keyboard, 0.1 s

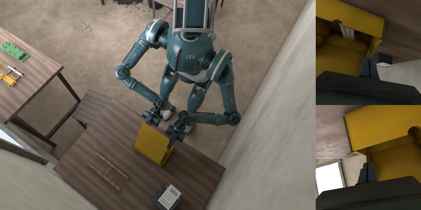R -123 1312 445, -55 40 -73, 79 -5 -62, 2. L 36 1296 346, -40 67 -62, 86 5 -51, 2. Base. Camera 2227, -2 90 43, 100 2 0

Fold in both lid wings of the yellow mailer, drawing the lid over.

R> d1 f5 w1 k3 j2 x2 L> d2 f6 w2 k3 j2 x2
